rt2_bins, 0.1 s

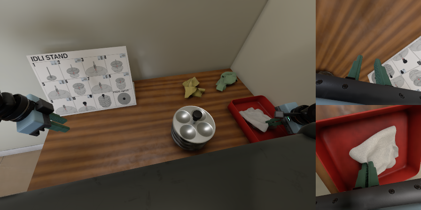R 321 -571 60, 29 -5 -96, 96 0 29, 3. L 419 271 174, 12 -24 -96, 91 41 1, 29. Base. Camera 156 -14 562, 58 -12 -80, -20 -98 0

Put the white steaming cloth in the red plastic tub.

0 126 128 124 128 128 128 244 128 128 128 128 128 128 187 128 128 128
